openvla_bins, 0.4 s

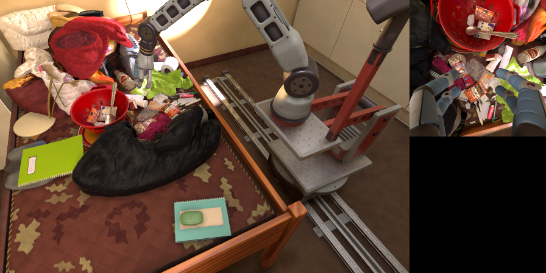R -288 -262 1127, -32 59 74, -31 -80 51, 67, tips 18 -41 147, 18 42 147, -18 42 147, -18 -42 147. Base. Camera 1504, -1 -67 -74

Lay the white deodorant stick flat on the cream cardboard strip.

112 114 169 115 163 171 135 128 128 128 128 128 128 128 128 128 128 128 128 128 128 128
